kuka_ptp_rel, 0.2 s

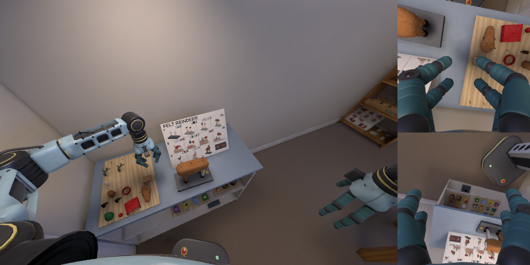R joints 121 108 -115 135 -92 100 75, 302 -381 377, 0 1 -100, -71 71 1, 112, tips 19 -66 131, 19 66 131, -19 66 131, -19 -66 131. L joints 53 61 -67 99 81 -86 -17, 431 291 239, -14 -9 -99, -63 78 2, 32, tips 19 24 131, 19 -24 131, -19 -24 131, -19 24 131. Torso joints 860. Base. Camera 131 11 799, 67 10 -73, 14 -99 0

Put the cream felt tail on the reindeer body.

L: PTP_REL {A1 -1.08, A2 1.06, A3 -1.40, A4 -5.01, A5 -0.51, A6 -0.29, A7 -20.59}
L: GRIP(31.6)
